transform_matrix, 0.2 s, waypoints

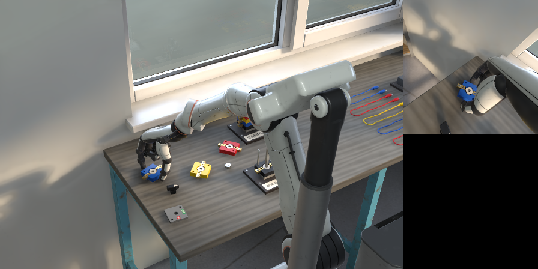R 713 118 22, -5 18 -98, 95 32 1, 45, tips 22 21 176, 21 112 178, 9 62 105, -14 57 94, -31 56 84. Base. Camera -514 642 1128, 70 -41 -59, -50 -86 0
matrix: -0.321 0.946 -0.049 0.713 0.929 0.325 0.175 0.118 0.182 0.011 -0.983 0.022; gripper: 0.045; thumb: 0.022 0.021 0.176; index: 0.021 0.112 0.178; middle: 0.009 0.062 0.105; ring: -0.014 0.057 0.094; little: -0.031 0.056 0.084
base: 0.000 0.000 0.000

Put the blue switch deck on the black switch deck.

matrix: -0.322 0.945 -0.046 0.713 0.929 0.325 0.177 0.118 0.182 0.014 -0.983 0.021; gripper: 0.037; thumb: 0.021 0.027 0.176; index: 0.021 0.107 0.178; little: -0.030 0.056 0.084
